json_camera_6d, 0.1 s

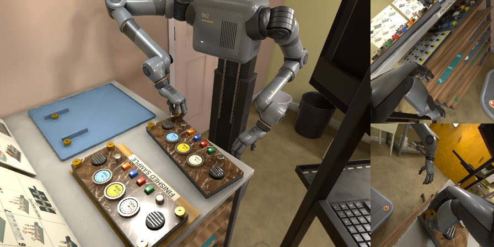R -37 -43 1065, -2 81 59, 84 33 -43, 18, tips 17 31 123, 25 65 124, 6 65 124, -14 43 56. L 263 123 1095, -2 80 60, 91 -23 33, 80, tips 17 2 123, 28 -94 124, 6 -95 125, -17 -96 121. Base. Camera 1533, 1 -80 -60
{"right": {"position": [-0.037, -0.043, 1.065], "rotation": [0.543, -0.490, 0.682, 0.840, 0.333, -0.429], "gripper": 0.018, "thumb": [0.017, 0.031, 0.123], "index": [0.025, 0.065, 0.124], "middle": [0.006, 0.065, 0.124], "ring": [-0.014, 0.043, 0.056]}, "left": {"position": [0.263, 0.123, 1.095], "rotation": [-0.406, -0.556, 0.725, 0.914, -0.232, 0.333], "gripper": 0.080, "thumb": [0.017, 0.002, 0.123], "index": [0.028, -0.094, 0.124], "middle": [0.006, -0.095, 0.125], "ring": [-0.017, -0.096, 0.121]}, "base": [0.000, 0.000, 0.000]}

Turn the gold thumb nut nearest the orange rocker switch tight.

{"right": {"position": [-0.037, -0.041, 1.063], "rotation": [0.541, -0.490, 0.684, 0.841, 0.333, -0.427], "gripper": 0.017, "thumb": [0.017, 0.030, 0.123], "index": [0.025, 0.066, 0.124], "middle": [0.006, 0.066, 0.124], "ring": [-0.013, 0.043, 0.056]}, "left": {"position": [0.263, 0.123, 1.094], "rotation": [-0.406, -0.556, 0.725, 0.914, -0.232, 0.334], "gripper": 0.080, "thumb": [0.016, 0.001, 0.123], "index": [0.028, -0.094, 0.124], "middle": [0.006, -0.095, 0.125], "ring": [-0.016, -0.095, 0.121]}, "base": [0.000, 0.000, -0.001]}
